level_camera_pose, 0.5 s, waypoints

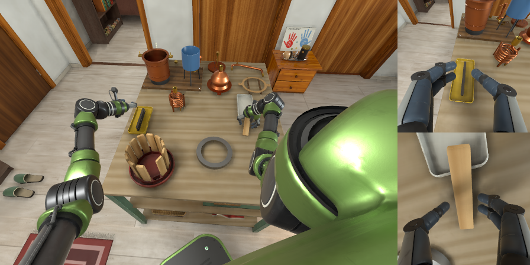R 280 801 663, 1 99 17, 97 3 -22, 52, tips 0 -35 145, 12 34 147, -12 34 147. L -353 624 648, 0 58 82, 100 4 -2, 28, tips 0 23 145, 12 -22 147, -12 -22 146. Base. Head -32 53. Camera 1594, 0 80 60, 100 0 0
R570700416501599517597503478052t500500500i500500500m500500500 L412656412500558582600504498028t500500500i500500500m500500500 B500500500 E500500

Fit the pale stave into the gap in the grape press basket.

R570702416501599517598503478046t500504500i500496500m500496500
